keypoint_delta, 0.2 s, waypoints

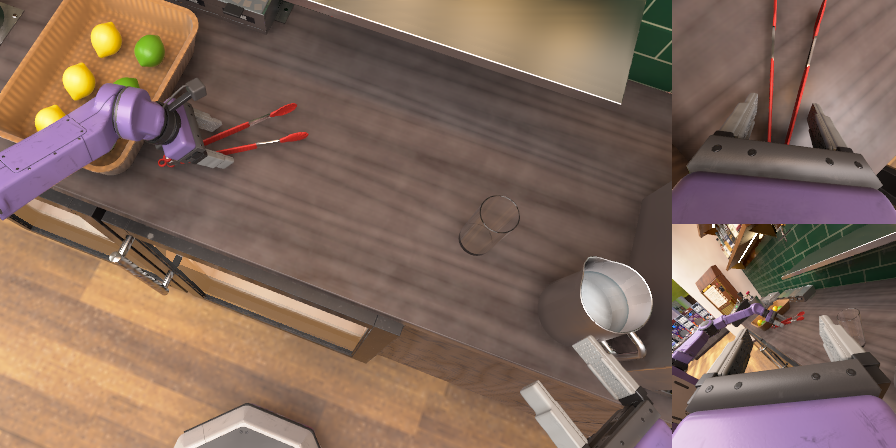R 272 613 31, -56 7 83, 79 35 50, 94. L -195 894 453, 52 83 18, 34 -1 -94, 71. Camera 1839, 2 95 31, 100 -3 0

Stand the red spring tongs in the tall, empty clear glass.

R500500500 L500500500489500532512500467
